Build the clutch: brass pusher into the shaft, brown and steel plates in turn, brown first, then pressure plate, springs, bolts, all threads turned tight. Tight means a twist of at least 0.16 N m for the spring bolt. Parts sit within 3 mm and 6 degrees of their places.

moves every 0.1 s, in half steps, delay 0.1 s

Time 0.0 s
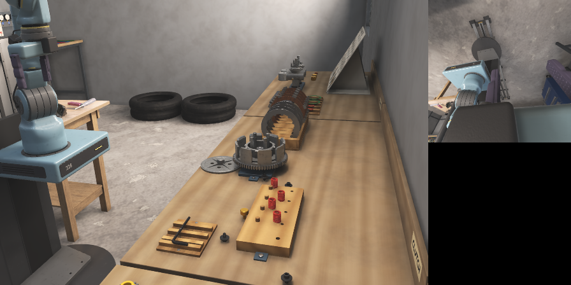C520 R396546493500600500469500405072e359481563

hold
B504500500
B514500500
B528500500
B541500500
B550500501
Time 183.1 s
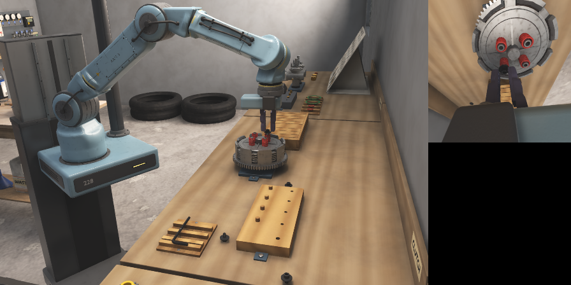C520 R536589506500600500400500504014e462517531

R498500506500392500500
R498500506500390500500e489502472
R496500505500392500500
R495500504500392500500
R495500504500392500500
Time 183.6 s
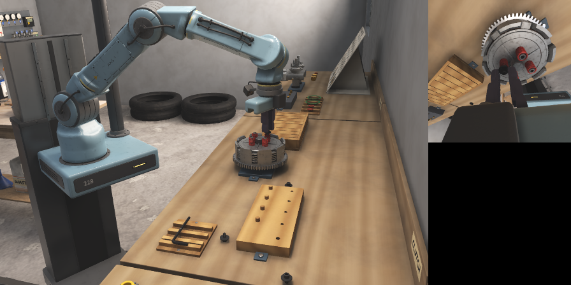C520 R535589508500600500445500416014e459517524

R493500502500392500500
R494500501500396500500
R494500501500394500500
R494502498500396500500
R494500495500396497500
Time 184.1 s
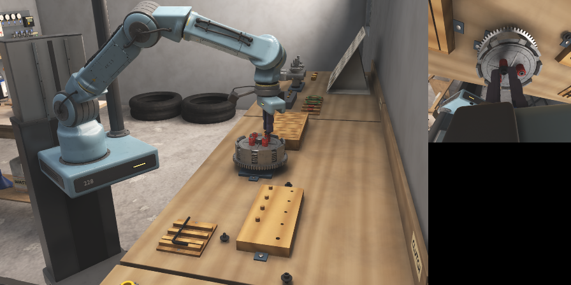C520 R533589508499600500542500409014e456518518

R495500496500394497500
R495500496500396500500
R496500495500400500500
R499500494500402500500
R499500494500400500500e495514474
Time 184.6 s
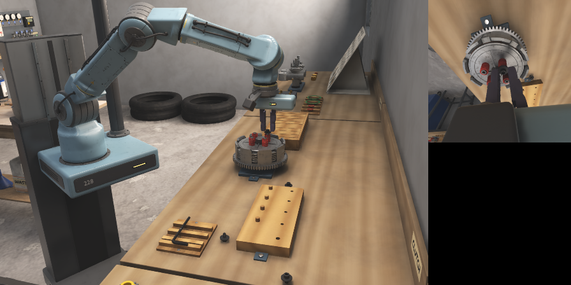C520 R532589507500600500599500485014e454519513

R502500494500400500500
R503500492501400498500
R504500498501400498500e495524466
R504502498500422500486e495530464
R504502498500462500500
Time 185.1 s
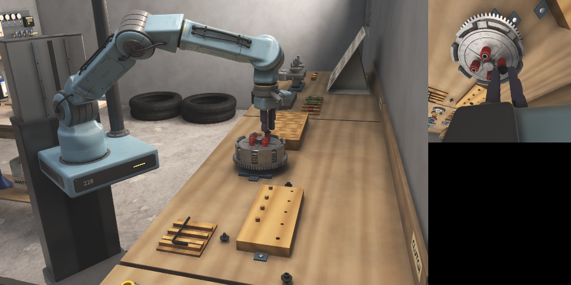C520 R533589505500600500574500567013e453525505

hold
hold
hold
hold
R499500504500544500500e502480524
R499500504500586500500e503470537
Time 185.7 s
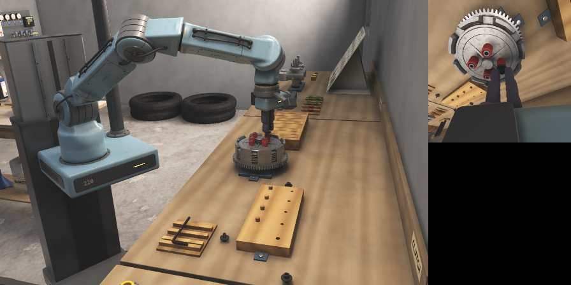C520 R533590506500600500574500567009e453524506

R498500506500600500500
R499500504500600500500
R501500506500600500500
R502500507500600500500
R502500507500600500500
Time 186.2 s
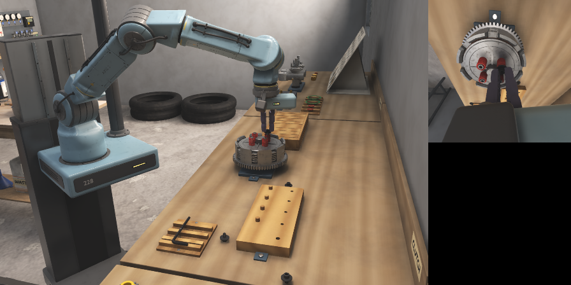C520 R533590506500600500598500479009e454519513

R504500505502602501500
R505500506502604501500
R506500505500606500500
R506502505500604500500
R508502503500602500500
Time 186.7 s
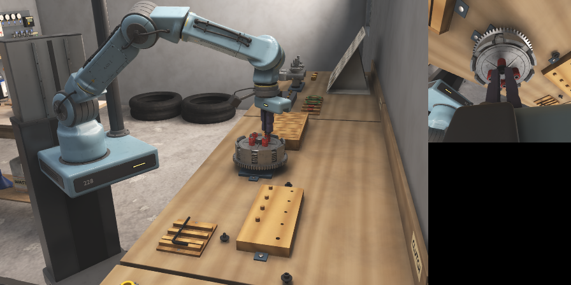C520 R533589507500600500536500407009e456517519

R509502502500604500500e510502517
R507502500500606500500
R508502499500608500500
R507502498500610500500
R507502498500610500500
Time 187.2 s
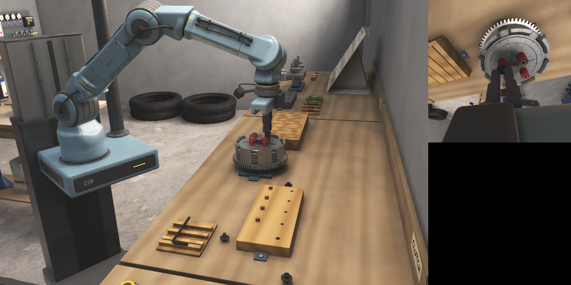C520 R534589507500600500440500420009e459517525

R505502496500608500500
R505502496500608500500
R504502495500608500500
R502502494500608500500
R501502496500610500500
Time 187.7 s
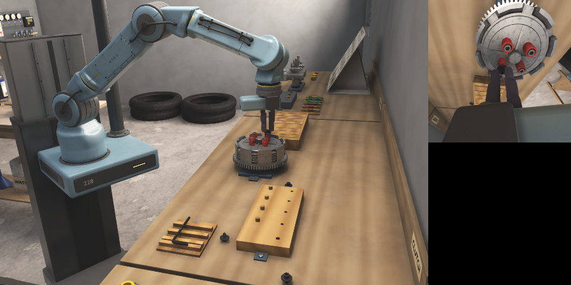C520 R535589507500600500401500512009e462517532

R499502494500608500500
R498502496500608500500
R498502496500610500500e506500519
R497502498500610500500
R496502499500608500500
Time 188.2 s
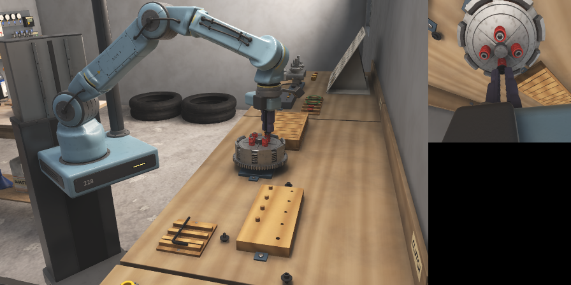C520 R535589506500600500460500592009e464517538

R496502499500610500500
R494502501500612500500
R496502502500610500510
R496502502500576500505
R497502500500526500500
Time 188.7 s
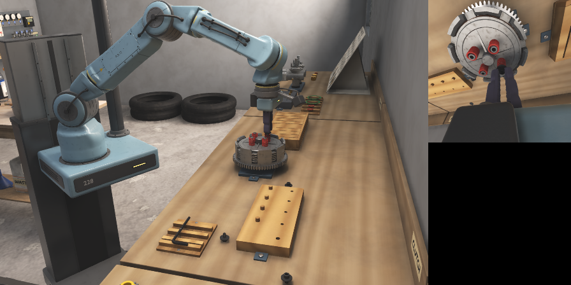C520 R534589505500600500557500582012e466518545

R500500500500468500500
R502500497500418500500
R505500496500394500500
R507500498500388500500
R507498500500390500500
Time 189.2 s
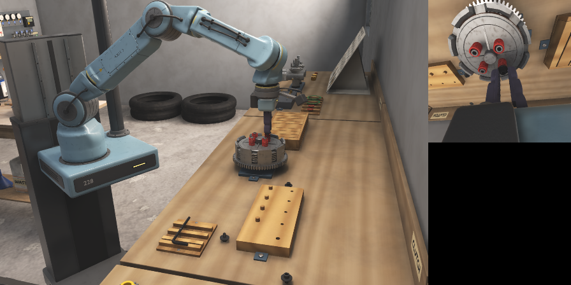C520 R534590505500600500506500600014e465517540

R507498500500390500500
R506500502500390500500
R505500504500392500500
R504500505500392500500
R502500507500390500500e490502470
